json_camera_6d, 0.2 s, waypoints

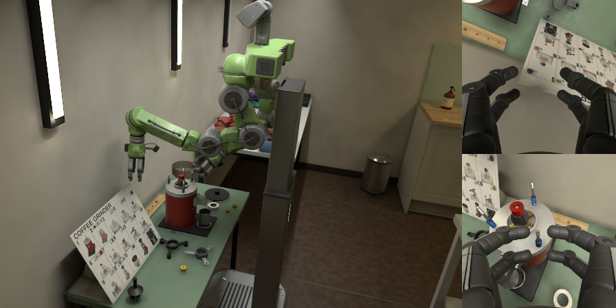R -175 83 1874, -83 56 9, -17 -40 90, 20, tips 19 -18 131, 18 18 130, -18 18 130, -18 -18 130. L -401 85 1644, -12 91 39, 9 40 -91, 57, tips 19 36 147, 18 -37 147, -18 -37 147, -18 37 147. Base. Camera 1811, 7 -92 -40
{"right": {"position": [-0.175, 0.083, 1.874], "rotation": [-0.537, -0.728, -0.427, -0.171, -0.401, 0.900], "gripper": 0.020, "thumb": [0.019, -0.018, 0.131], "index": [0.018, 0.018, 0.130], "middle": [-0.018, 0.018, 0.130], "ring": [-0.018, -0.018, 0.130]}, "left": {"position": [-0.401, 0.085, 1.644], "rotation": [0.989, 0.070, 0.129, 0.091, 0.403, -0.911], "gripper": 0.057, "thumb": [0.019, 0.036, 0.147], "index": [0.018, -0.037, 0.147], "middle": [-0.018, -0.037, 0.147], "ring": [-0.018, 0.037, 0.147]}, "base": [0.000, 0.000, 0.000]}

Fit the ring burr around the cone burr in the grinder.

{"right": {"position": [-0.177, 0.069, 1.868], "rotation": [-0.716, -0.581, -0.387, -0.160, -0.403, 0.901], "gripper": 0.020, "thumb": [0.019, -0.018, 0.131], "index": [0.018, 0.018, 0.130], "middle": [-0.018, 0.018, 0.130], "ring": [-0.018, -0.018, 0.130]}, "left": {"position": [-0.401, 0.085, 1.644], "rotation": [0.989, 0.069, 0.129, 0.090, 0.404, -0.910], "gripper": 0.057, "thumb": [0.019, 0.036, 0.147], "index": [0.018, -0.037, 0.147], "middle": [-0.018, -0.037, 0.147], "ring": [-0.018, 0.037, 0.147]}, "base": [0.000, 0.000, 0.000]}
